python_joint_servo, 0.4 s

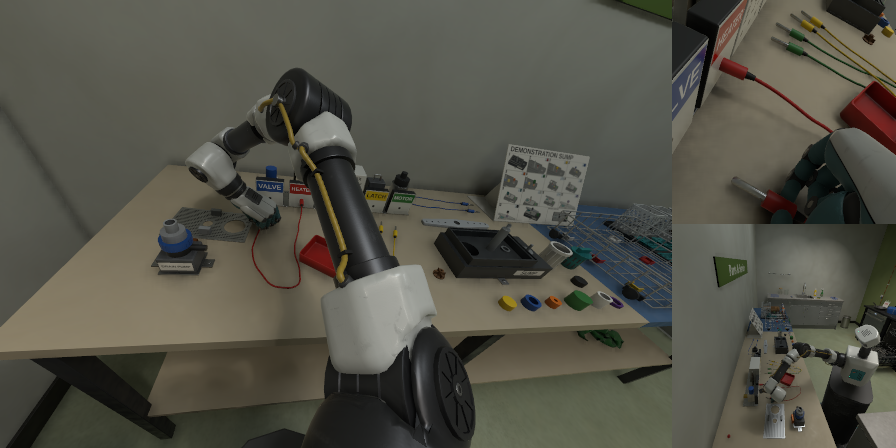R joints -41 140 68 -56 84 -23, 452 -511 1, 6 -16 -99, -94 -34 -1, 0, tips 18 35 106, 18 57 108, 7 45 64, -10 41 57, -21 40 52. Torso joints 195. Base. Head -67 34. Camera 119 -87 448, 21 -76 -61, -90 -39 17
arm.servo_j([-0.709, 2.448, 1.187, -0.983, 1.474, -0.407])
arm.gripper.move(0.000)
arm.move_thumb(0.018, 0.035, 0.106)
arm.move_index(0.018, 0.057, 0.108)
arm.move_middle(0.007, 0.045, 0.064)
arm.move_ring(-0.010, 0.041, 0.057)
arm.move_little(-0.021, 0.040, 0.052)
torso.move(0.195)
base.move(0.000, 0.000, 0.000)
head.move(-1.171, 0.593)

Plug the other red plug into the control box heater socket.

arm.servo_j([-0.519, 2.443, 1.232, -0.998, 1.556, -0.483])
arm.move_thumb(0.021, 0.059, 0.089)
arm.move_index(0.025, 0.033, 0.090)
arm.move_middle(0.007, 0.045, 0.062)
arm.move_ring(-0.011, 0.042, 0.057)
arm.move_little(-0.021, 0.041, 0.051)
